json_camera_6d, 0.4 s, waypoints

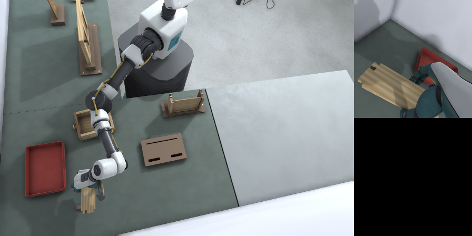R -404 315 1106, -11 49 86, -98 8 -16, 54, tips 15 9 125, 24 78 125, 6 78 125, -10 42 57, -22 41 52. Base. Camera 2078, 11 -39 -91
{"arm": {"position": [-0.404, 0.315, 1.106], "rotation": [0.147, 0.868, -0.474, -0.983, 0.077, -0.164], "gripper": 0.054, "thumb": [0.015, 0.009, 0.125], "index": [0.024, 0.078, 0.125], "middle": [0.006, 0.078, 0.125], "ring": [-0.010, 0.042, 0.057], "little": [-0.022, 0.041, 0.052]}, "base": [0.000, 0.000, 0.000]}

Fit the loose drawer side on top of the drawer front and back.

{"arm": {"position": [-0.349, 0.286, 1.086], "rotation": [0.146, 0.870, -0.470, -0.984, 0.080, -0.158], "gripper": 0.040, "thumb": [0.015, 0.017, 0.125], "index": [0.023, 0.075, 0.125], "middle": [0.006, 0.073, 0.125], "ring": [-0.010, 0.043, 0.057], "little": [-0.021, 0.040, 0.053]}, "base": [0.000, 0.000, 0.000]}
